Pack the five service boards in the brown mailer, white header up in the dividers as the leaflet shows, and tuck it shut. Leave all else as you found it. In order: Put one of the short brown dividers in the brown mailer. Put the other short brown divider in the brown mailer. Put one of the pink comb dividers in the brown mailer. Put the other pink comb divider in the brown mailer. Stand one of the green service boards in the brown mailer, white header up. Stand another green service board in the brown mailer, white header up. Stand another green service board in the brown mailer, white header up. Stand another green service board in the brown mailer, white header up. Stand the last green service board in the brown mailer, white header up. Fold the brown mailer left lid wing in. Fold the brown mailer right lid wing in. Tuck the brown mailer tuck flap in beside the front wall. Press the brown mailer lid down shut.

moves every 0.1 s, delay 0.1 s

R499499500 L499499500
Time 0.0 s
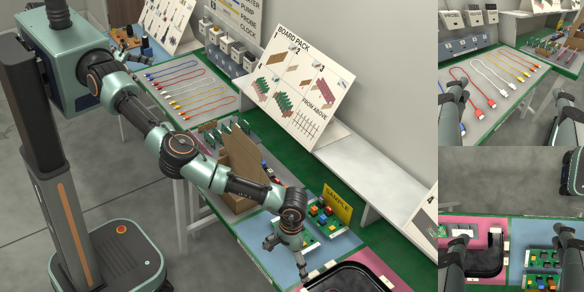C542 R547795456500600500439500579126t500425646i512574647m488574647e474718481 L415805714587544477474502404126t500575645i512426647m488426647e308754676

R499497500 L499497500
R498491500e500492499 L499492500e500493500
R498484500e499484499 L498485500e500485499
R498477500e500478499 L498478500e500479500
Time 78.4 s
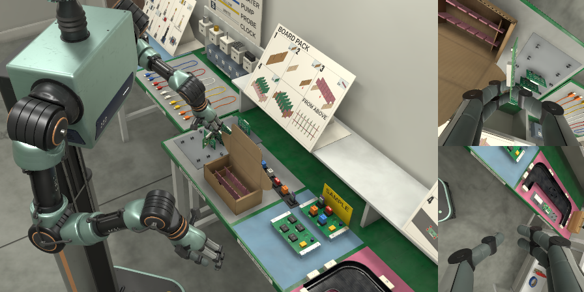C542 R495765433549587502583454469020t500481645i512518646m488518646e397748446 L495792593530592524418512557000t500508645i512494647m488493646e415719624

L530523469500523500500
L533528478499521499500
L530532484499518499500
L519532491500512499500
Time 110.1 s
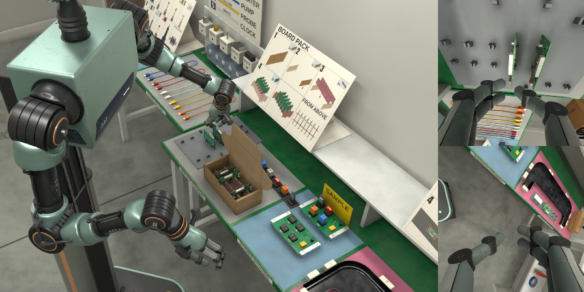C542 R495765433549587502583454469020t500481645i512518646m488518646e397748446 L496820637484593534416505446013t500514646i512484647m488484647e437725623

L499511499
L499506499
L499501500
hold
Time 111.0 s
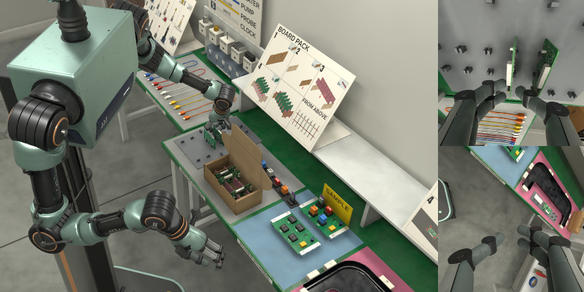C542 R495765433549587502583454469020t500481645i512518646m488518646e397748446 L496825637484593533416504446011t500514646i512486647m488486647e437729619

Lt500496500i500505500m500505500
Lt500496500i500505500m500505500
Lt500496500i500505500m500505500
Lt500497499i500502499m500502499
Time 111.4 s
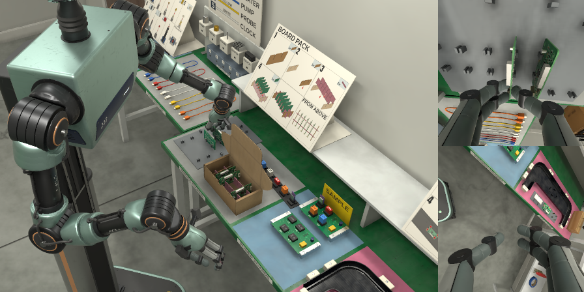C542 R495765433549587502583454469020t500481645i512518646m488518646e397748446 L496825637484593533416504446000t500508646i512492647m488492647e437729619

Lt500492496i500505497m500506497
Lt500488493i500508495m500509495
Lt500488493
L499495499t500487494i500509496m500511495
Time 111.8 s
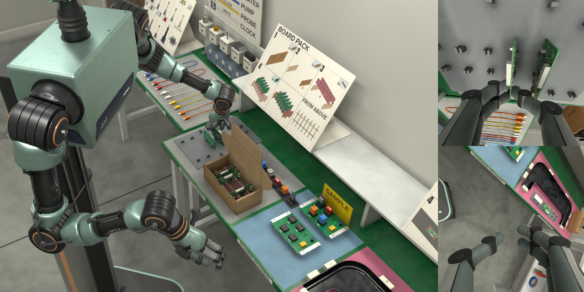C542 R495765433549587502583454469020t500481645i512518646m488518646e397748446 L496825637484593533416504446000t500507645i512493646m488492647e437729619

L499487499t500488494
L497477498500502500500
L492470494500506500500
L486464488500512499500
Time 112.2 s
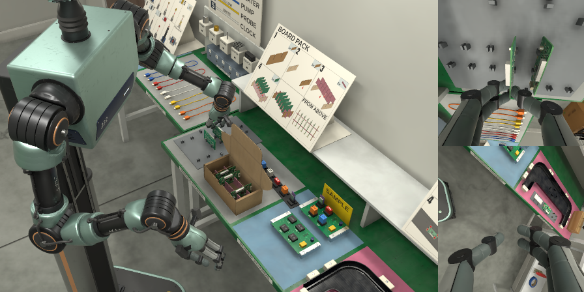C542 R496765433549587502583454469020t500481645i512518646m488518646e397748446 L496820637484593534415505447000t500507645i512493646m488493646e436725623

L481457483500517499500
L480457477500521499500
L481460471500523499500
L485469462499524499500
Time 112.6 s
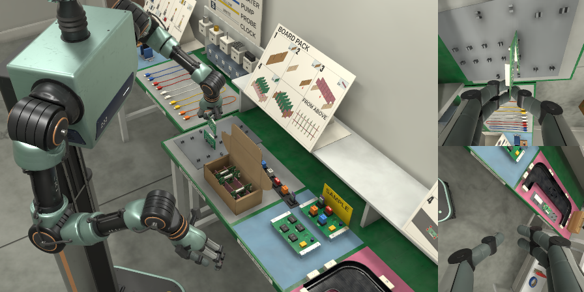C542 R495765433549587502583454469020t500481645i512518646m488518646e397748446 L489803630494593537405507469000t500507645i512493646m488493646e433705638

L491480455499524500500
L497491457500522500500
L501498459500521499500
L503503462500520498500
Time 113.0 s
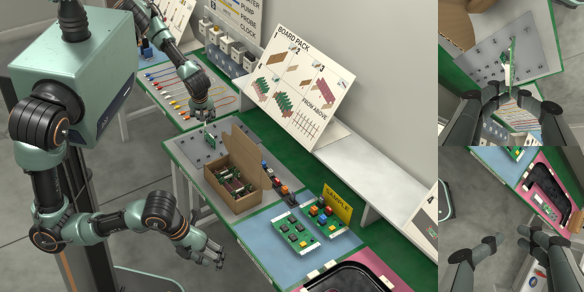C542 R496765433549587502583454469020t500481645i512518646m488518646e397748446 L485794613508593536400507503000t500507645i512493646m488493646e429702639

L508506461500521498500
L513507460500523499500
L518508460500524499500
L523509461500525498500
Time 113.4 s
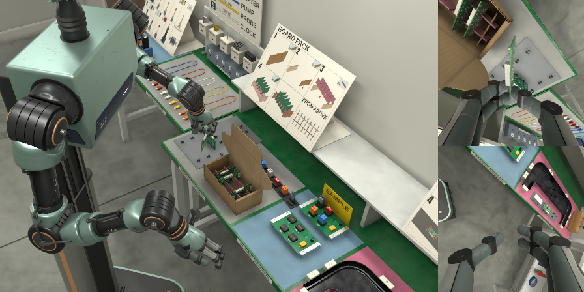C542 R495765433549587502583454469020t500481645i512518646m488518646e397748446 L489797597520593531406509533000t500507645i512493646m488493646e412724619

L528508463500525498500
L532508464500525498500
L537509466499524498500
L539510468499523499500
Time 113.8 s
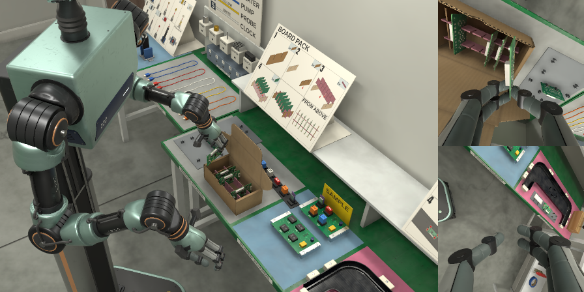C542 R495765433549587502583454469020t500481645i512518646m488518646e397748446 L501800580532592522424511564000t500507645i512493646m488493646e410737597

L536514472500520499500
L530519477500516499500
L516524487500510499500
L504525495
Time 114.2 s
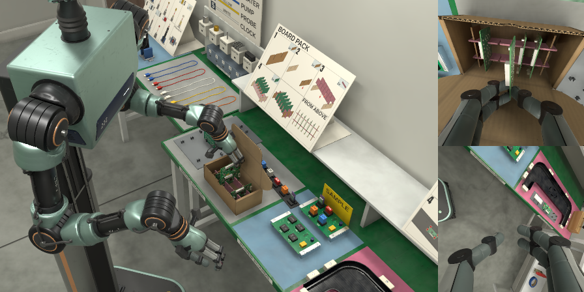C542 R496765433549587502583454469020t500481645i512518646m488518646e397748446 L517807568538592511446512583000t500507645i512493646m488493646e419744585

L498515500
L498504501
hold
hold
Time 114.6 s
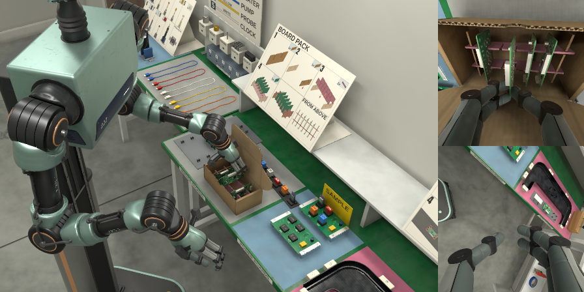C542 R495765433549587502583454469020t500481645i512518646m488518646e396748446 L518814566539592510449512585000t500507645i512493646m488493646e421745582

hold
hold
hold
L499499501
hold
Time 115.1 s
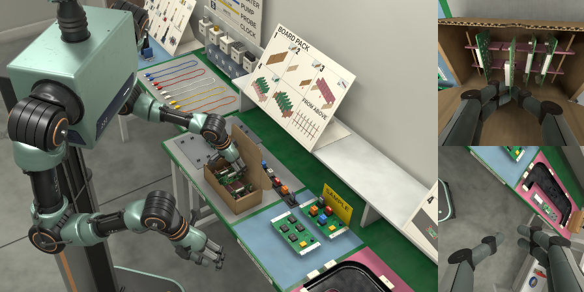C542 R495765433549587502583454469020t500481645i512518646m488518646e397748446 L518814566539592510449512585000t500507645i512493646m488493646e421745582

hold
hold
L499500500
L498501500
L498503500500499501500
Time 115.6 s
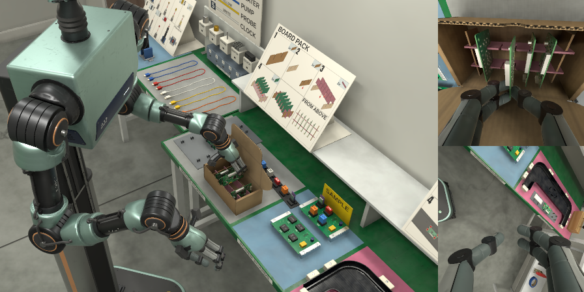C542 R495765433549587502583454469020t500481645i512518646m488518646e397748446 L518814566539592510449512585000t500507645i512493646m488493646e421745583

L498504500
L499504500500500500500
L499505500
L499505500
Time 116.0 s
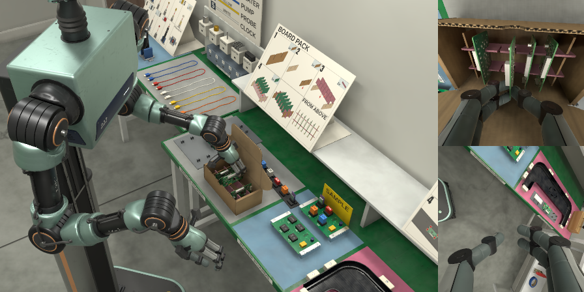C542 R495765433549587502583454469020t500481645i512518646m488518646e397748446 L518816566538592510449512585000t500507645i512493646m488493646e421745582

L500504500
L500504500
L499505500
L499505500
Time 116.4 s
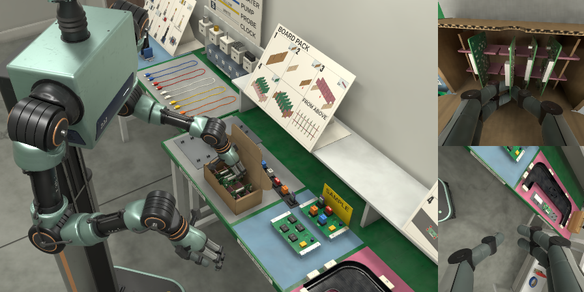C542 R495765433549587502583454469020t500481645i512518646m488518646e397748446 L518818566538592510449512585000t500507645i512493646m488493646e421746581

L499504500
L499503500
hold
hold
